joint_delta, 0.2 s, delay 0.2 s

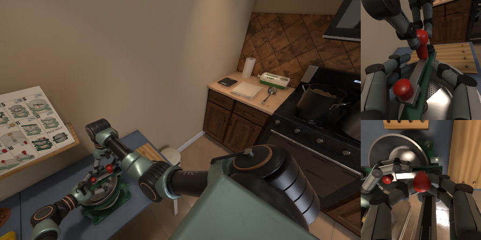R joints 42 -11 63 1 -104 104, 619 -105 250, 1 16 -99, -10 -98 -16, 22, tips 0 -20 145, 12 20 146, -12 18 146. L joints 30 -10 46 67 -64 -26, 619 -71 208, 27 -91 -31, -93 -16 -33, 36, tips 0 27 145, 12 -26 147, -12 -26 147. Torso joints 892. Base. Head -48 40. Camera 112 -64 863, 51 -57 -64, -75 -66 0

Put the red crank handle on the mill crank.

R499500498500503500485t500516493i500485494m500488496 L500500500500500500499t500500500i500500500m500500500 B500500500
